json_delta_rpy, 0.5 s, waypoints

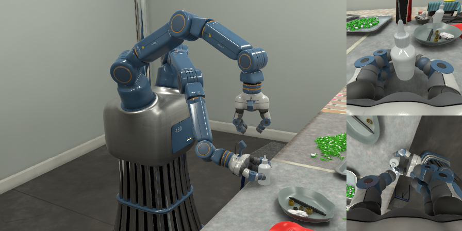R 604 -252 969, 0 0 -100, -96 -28 0, 30, tips 0 -27 116, 15 26 117, -15 26 117. L 626 -205 788, 98 7 -21, 7 -100 0, 33, tips 0 28 115, 15 -27 117, -16 -28 117. Camera 1094 -1429 1403, -54 79 -30, 83 55 -4

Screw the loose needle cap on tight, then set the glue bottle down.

{"right": {"position": {"x": 0.2, "y": 0.4, "z": 0.0}, "grip": 0.27, "thumb": {"thumb_x": 0.0, "thumb_y": 0.1, "thumb_z": 0.0}, "index": {"index_x": -0.1, "index_y": 0.2, "index_z": 0.0}, "middle": {"middle_x": 0.1, "middle_y": 0.1, "middle_z": 0.0}}, "left": {"position": {"x": 0.2, "y": 0.2, "z": -1.2}, "rotation": {"roll": 0.0, "pitch": 0.1, "yaw": 0.0}, "grip": 0.35, "thumb": {"thumb_x": 0.0, "thumb_y": 4.7, "thumb_z": 0.7}, "index": {"index_x": -0.6, "index_y": -3.7, "index_z": 0.5}, "middle": {"middle_x": 0.4, "middle_y": -3.3, "middle_z": 0.4}}}
